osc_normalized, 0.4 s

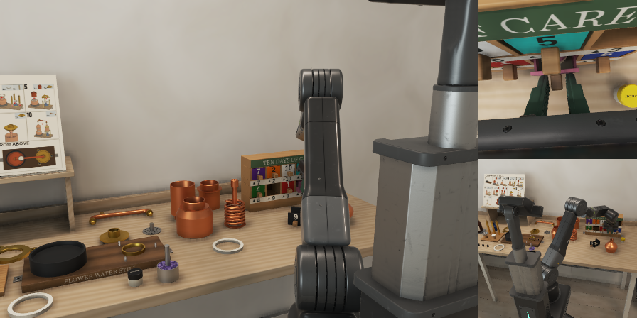R 670 -350 69, 47 0 -88, 0 -100 0, 21. Base. Camera -522 434 506, 89 -39 -23, -40 -92 0

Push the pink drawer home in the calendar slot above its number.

[0.092, 0.003, -0.002, 0.000, 0.000, 0.000, 0.62, 0.000, 0.000, 0.000]
